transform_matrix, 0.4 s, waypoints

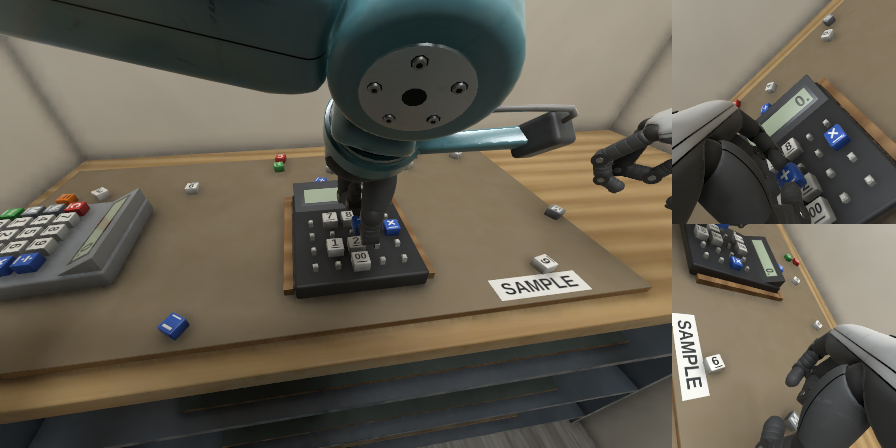R 515 -350 964, 0 0 -100, 67 74 0, 21, tips 17 21 106, 17 72 108, 7 43 74. L 499 -27 941, 0 0 -100, -98 -20 0, 7, tips 18 -31 107, 18 -61 108, 7 -44 64. Base. Head 0 40. Camera 264 0 1142, 77 0 -64, 0 -100 0
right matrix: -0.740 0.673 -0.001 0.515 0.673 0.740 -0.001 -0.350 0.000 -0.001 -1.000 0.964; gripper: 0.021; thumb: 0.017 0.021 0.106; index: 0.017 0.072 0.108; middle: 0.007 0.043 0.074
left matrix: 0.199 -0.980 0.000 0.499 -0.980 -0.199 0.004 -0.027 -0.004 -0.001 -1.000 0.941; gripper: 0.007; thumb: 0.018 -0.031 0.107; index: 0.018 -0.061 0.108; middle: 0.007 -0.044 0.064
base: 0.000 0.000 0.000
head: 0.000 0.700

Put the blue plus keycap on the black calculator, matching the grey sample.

right matrix: -0.739 0.673 0.000 0.515 0.673 0.739 -0.001 -0.350 0.000 -0.001 -1.000 0.964; gripper: 0.022; thumb: 0.016 0.022 0.107; index: 0.016 0.072 0.108; middle: 0.007 0.043 0.073
left matrix: 0.144 -0.990 0.000 0.485 -0.990 -0.144 0.001 -0.079 -0.001 0.000 -1.000 0.933; gripper: 0.000; thumb: 0.017 -0.033 0.105; index: 0.019 -0.056 0.106; middle: 0.007 -0.044 0.063
head: -0.001 0.701
